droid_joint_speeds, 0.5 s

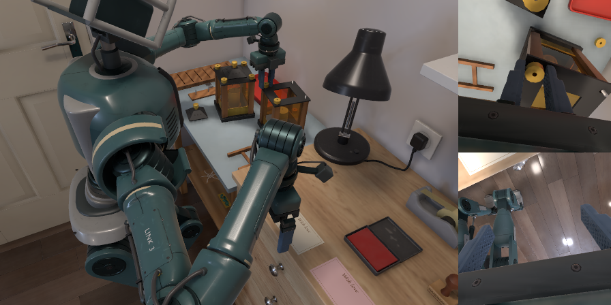R joints 113 91 -87 135 -72 109 -134, 269 -349 1033, 0 -1 -100, 0 -100 1, 110. L joints 79 46 -68 91 82 -104 140, 506 257 963, 0 0 -100, 99 13 0, 24. Torso joints 360. Base. Camera 64 -730 1597, 22 71 -67, 95 -30 0

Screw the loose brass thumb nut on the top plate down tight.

[0.00, 0.00, 0.00, 0.00, 0.00, 0.00, 0.00, 0.00, 0.05, 0.02, -0.08, 0.00, 0.05, 0.05, -2.14, 0.85, 0.001, 0.000, 0.000, 0.000]
